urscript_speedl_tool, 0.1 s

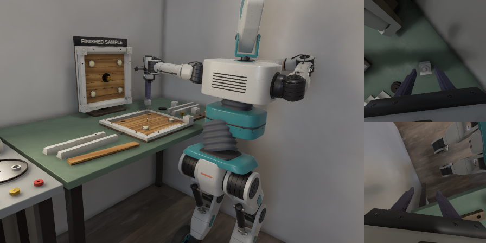R 401 382 1544, 0 100 0, -93 0 -38, 74. L -227 415 1865, -1 100 0, -31 0 95, 60. Base. Camera 476, 2 30 95, 100 -6 0

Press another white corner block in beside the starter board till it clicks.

speedl(in_tool([0.000, 0.000, 0.000, 0.00, 0.00, 0.00]), a=5) # right
rq_move(108) # right
speedl(in_tool([-0.003, 0.005, 0.083, 0.00, 0.00, 0.00]), a=5) # left
rq_move(136) # left
set_base([0.000, 0.000, 0.00])
